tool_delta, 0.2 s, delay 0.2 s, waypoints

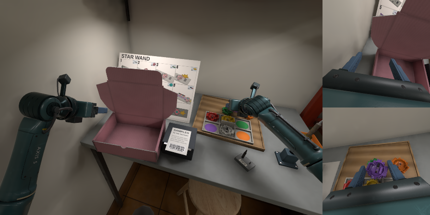R 360 430 559, 15 60 78, 98 0 -19, 62. L -257 344 431, 13 64 76, 98 0 -18, 80. Base. Head -6 38. Camera 1328, 0 62 79, 100 0 0

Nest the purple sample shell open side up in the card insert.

R456426443512499491485 L500500499 B499500500
